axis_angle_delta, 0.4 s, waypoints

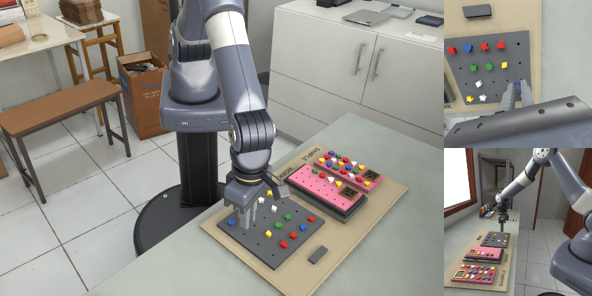R 566 100 876, 0 0 -100, 78 -62 0, 14. Base. Camera 1116 5 1470, -80 6 -59, 8 100 -1

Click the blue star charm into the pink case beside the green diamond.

position: -10.0 10.3 1.9; rotation: 0.06 0.01 1.00 3.9; gripper: 0.0
base: 0.0 0.0 0.0
